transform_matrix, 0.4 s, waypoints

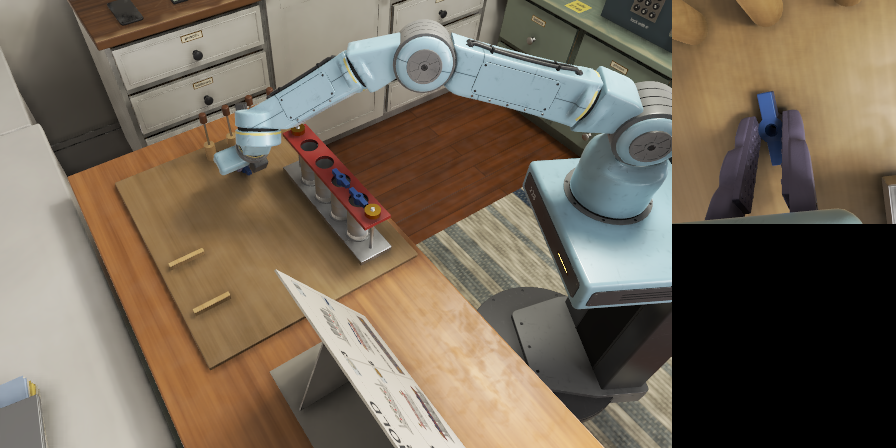R 783 -188 890, 24 -45 -86, -88 -47 0, 17. Camera 640 693 1703, -4 -64 -76, -100 7 -2
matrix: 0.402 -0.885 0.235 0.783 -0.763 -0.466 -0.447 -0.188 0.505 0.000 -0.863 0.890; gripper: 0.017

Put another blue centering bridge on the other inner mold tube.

matrix: 0.402 -0.885 0.236 0.783 -0.764 -0.466 -0.447 -0.188 0.505 -0.001 -0.863 0.897; gripper: 0.010
